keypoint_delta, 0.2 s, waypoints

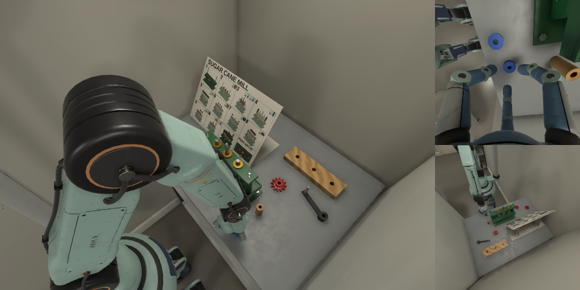R -2 760 200, 1 100 0, 100 -1 1, 43, tips 0 -29 146, 25 15 147, -26 15 147. Base. Camera 1659, -6 82 58, 100 7 0

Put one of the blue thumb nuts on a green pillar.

R504516499504501503495501501t500500500i500500500m500500500 B501500500
